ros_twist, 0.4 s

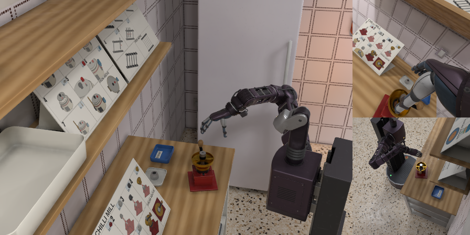R 411 -113 302, 9 28 -96, 89 42 21, 81, tips 13 -10 103, 18 89 104, 3 90 105, -11 90 102, -24 88 86. Base. Camera -122 1212 1281, 40 -75 -53, -89 -46 -3

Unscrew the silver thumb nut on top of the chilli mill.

twist: {linear: {x: 0.000, y: 0.001, z: -0.045}, angular: {x: 0.00, y: 0.00, z: 0.00}}
gripper: {position: 0.081}
thumb: {thumb_x: 0.000, thumb_y: 0.000, thumb_z: 0.000}
index: {index_x: 0.000, index_y: 0.000, index_z: 0.000}
middle: {middle_x: 0.000, middle_y: 0.000, middle_z: 0.000}
ring: {ring_x: 0.000, ring_y: 0.000, ring_z: 0.000}
little: {little_x: 0.000, little_y: 0.000, little_z: 0.000}
cmd_vel: {linear: {x: 0.000, y: 0.000}, angular: {z: 0.000}}
